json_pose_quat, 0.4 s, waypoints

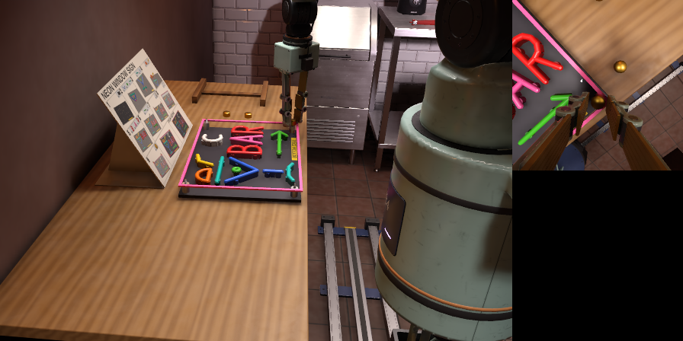R 324 -738 70, 0 0 -100, -75 -66 0, 35. Base. Camera 330 779 694, 6 -87 -48, -100 -8 2
{"arm": {"position": [0.324, -0.738, 0.070], "rotation": [0.000, -0.912, 0.409, -0.001], "gripper": 0.035}, "base": [0.000, 0.000, 0.000]}

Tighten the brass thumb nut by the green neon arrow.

{"arm": {"position": [0.325, -0.738, 0.070], "rotation": [-0.003, -0.996, 0.093, 0.001]}}
